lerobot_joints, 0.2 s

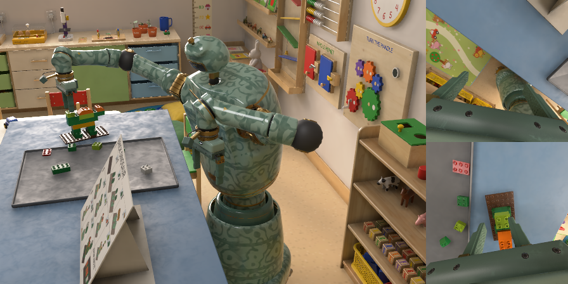R joints 149 71 -121 79 -122 124 -38, 524 -524 147, 0 1 -100, 1 -100 -1, 45. L joints 162 70 -118 131 158 -119 98, 393 299 164, 0 0 -100, 0 -100 0, 110. Torso joints 153. Base. Camera 1142 1389 893, -52 -74 -43, -82 58 0
{"right_j1.pos": 148.6, "right_j2.pos": 70.6, "right_j3.pos": -120.6, "right_j4.pos": 79.3, "right_j5.pos": -121.9, "right_j6.pos": 124.0, "right_j7.pos": -37.5, "right_grip.pos": 41, "left_j1.pos": 162.2, "left_j2.pos": 70.4, "left_j3.pos": -118.3, "left_j4.pos": 131.1, "left_j5.pos": 158.2, "left_j6.pos": -119.2, "left_j7.pos": 98.4, "left_grip.pos": 100, "t1.pos": 153.3, "forward.pos": 0.0, "left.pos": 0.0, "turn_left.pos": 0.0}

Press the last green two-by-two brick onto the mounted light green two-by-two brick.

{"right_j1.pos": 148.1, "right_j2.pos": 68.6, "right_j3.pos": -119.9, "right_j4.pos": 80.9, "right_j5.pos": -120.1, "right_j6.pos": 123.5, "right_j7.pos": -42.8, "right_grip.pos": 41, "left_j1.pos": 162.2, "left_j2.pos": 70.4, "left_j3.pos": -118.3, "left_j4.pos": 131.1, "left_j5.pos": 158.1, "left_j6.pos": -119.2, "left_j7.pos": 98.4, "left_grip.pos": 100, "t1.pos": 153.2, "forward.pos": 0.0, "left.pos": -0.1, "turn_left.pos": 0.0}
